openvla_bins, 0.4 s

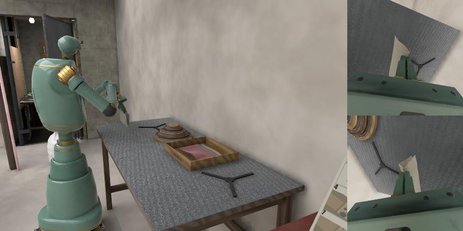R -374 -31 1859, 40 84 37, -82 51 -27, 2. L -455 -71 2035, 39 84 37, 82 -50 28, 2. Base. Camera 540, -1 -98 -22

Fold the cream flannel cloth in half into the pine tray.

152 116 113 137 129 107 5 149 116 112 139 129 108 3 128 128 128
